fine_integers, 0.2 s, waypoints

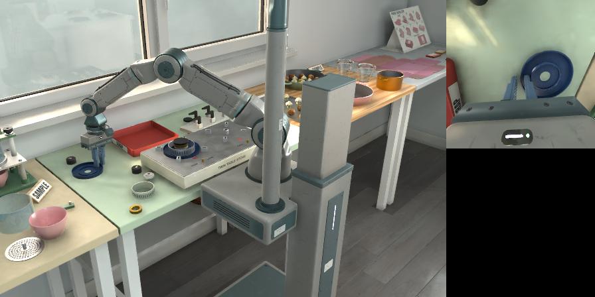R 600 349 15, -2 6 -100, -17 98 7, 15. Base. Camera -801 1013 795, 66 -61 -44, -69 -73 -1
60024,34916,1523,2725,-31107,-1042,1536,0,0,0

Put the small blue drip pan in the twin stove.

60030,34914,1612,2728,-31118,-1174,36,3,0,-3
